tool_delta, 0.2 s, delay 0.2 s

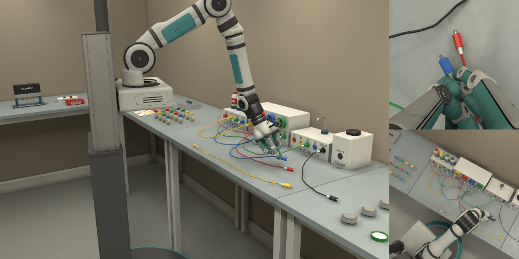R 323 531 1462, 43 84 -32, -79 53 32, 19, tips 0 30 94, 9 -3 148, -4 -9 131, 7 -12 112, -10 -3 149. Base. Camera 578, -1 27 96, 100 3 0

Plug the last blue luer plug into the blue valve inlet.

R470471502486481478504t500498505i496500498m496497495r504498494l506501497
